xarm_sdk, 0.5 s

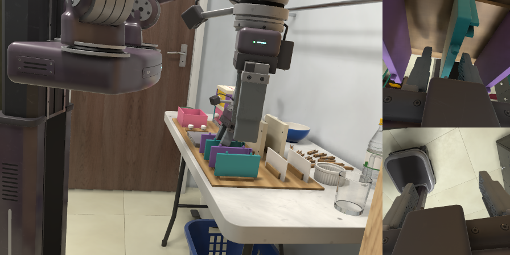R 344 -408 1021, 0 0 -100, 0 -100 0, 94. L 337 234 801, -30 -8 -95, 26 -96 0, 43. Base. Camera 299 -908 1124, -5 97 -23, 99 8 11
right.set_servo_cartesian([344.1, -407.8, 1021.1, -180.0, 0.1, 0.0])
right.set_gripper_position(850)
left.set_servo_cartesian([337.4, 234.3, 800.7, -179.9, 18.2, 15.3])
left.set_gripper_position(386)
base.move(0.0, 0.0, 0.0)

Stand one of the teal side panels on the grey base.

right.set_servo_cartesian([343.6, -407.9, 1021.2, -180.0, 0.1, 0.0])
left.set_servo_cartesian([337.7, 233.9, 799.2, -180.4, 17.9, 15.1])
left.set_gripper_position(31)
base.move(0.0, 0.2, 0.0)
